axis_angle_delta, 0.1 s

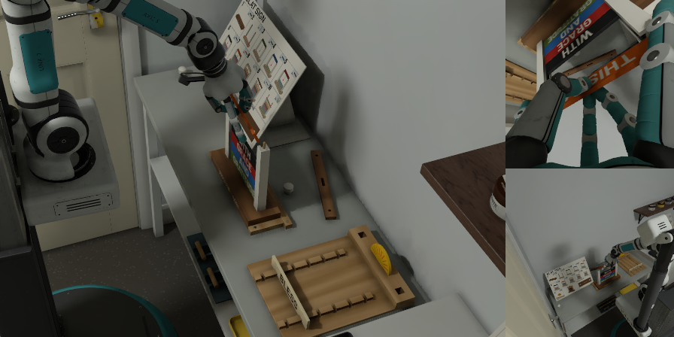R 492 64 283, 42 6 -91, 91 4 42, 4, tips 0 -10 146, 99 -33 140, 6 8 146, -6 8 146, -89 -29 145. Base. Camera 55 -1212 1360, 26 68 -69, 95 -32 4

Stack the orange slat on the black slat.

position: 0.8 -0.1 -0.5; rotation: 0.68 -0.63 0.38 1.3; gripper: 0.0; thumb: 0.0 1.5 -0.9; index: 0.1 0.0 0.0; middle: -0.8 -1.0 -0.8; ring: 1.0 -1.1 -0.9; little: 0.0 0.0 0.0
base: 0.0 0.0 0.0
